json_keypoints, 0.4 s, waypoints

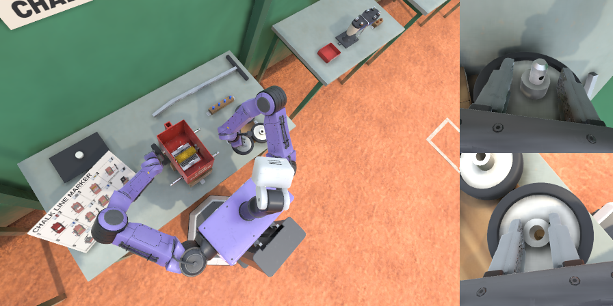R 299 -332 106, -33 -49 -81, -83 56 0, 30. L 548 77 82, 43 -30 -85, 88 -7 47, 52. Base. Camera 128 198 1321, 14 -33 -93, -68 -72 15
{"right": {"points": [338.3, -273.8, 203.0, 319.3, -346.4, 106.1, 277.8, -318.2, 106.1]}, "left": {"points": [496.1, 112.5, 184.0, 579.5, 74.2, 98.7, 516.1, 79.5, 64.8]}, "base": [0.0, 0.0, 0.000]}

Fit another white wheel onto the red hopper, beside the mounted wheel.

{"right": {"points": [341.3, -247.3, 336.8, 351.9, -270.3, 217.8, 315.4, -253.5, 218.1]}, "left": {"points": [457.1, 124.3, 332.7, 521.2, 87.0, 231.2, 449.1, 93.2, 211.1]}}
